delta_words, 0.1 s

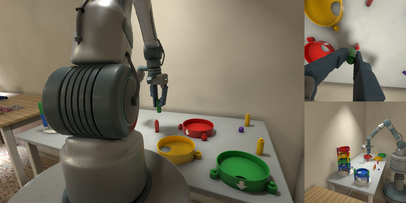R 7 245 789, 1 100 0, -80 1 60, 20. Base. Camera 397, -2 28 96, 100 6 0

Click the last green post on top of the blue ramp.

R left 63 up 9 away 18 ccw 1 tipleft 1 close 20 B500500500
